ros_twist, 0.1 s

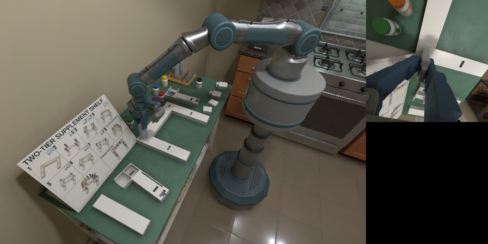R 561 509 123, 0 0 -100, -100 -3 0, 15. Base. Camera 115 1016 844, 29 -63 -72, -89 -45 4

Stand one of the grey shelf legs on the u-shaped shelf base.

twist: {linear: {x: -0.004, y: -0.002, z: -0.034}, angular: {x: 0.00, y: 0.00, z: 0.00}}
gripper: {position: 0.000}
cmd_vel: {linear: {x: 0.000, y: 0.000}, angular: {z: 0.00}}
